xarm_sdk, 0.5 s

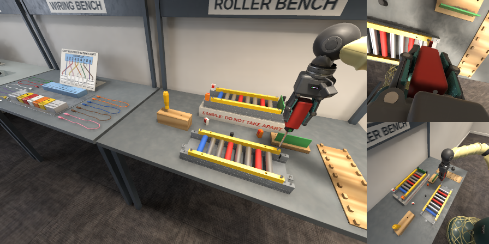R 651 -255 239, 0 -1 -100, -19 -98 1, 42. Base. Camera 135 21 540, 77 20 -61, 25 -97 0
arm.set_servo_cartesian([650.9, -254.8, 239.0, 179.2, 0.1, -10.8])
arm.set_gripper_position(316)
base.move(0.0, 0.0, 0.0)

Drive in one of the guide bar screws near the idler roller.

arm.set_servo_cartesian([651.6, -256.0, 229.8, 179.2, 0.1, -10.4])
arm.set_gripper_position(241)
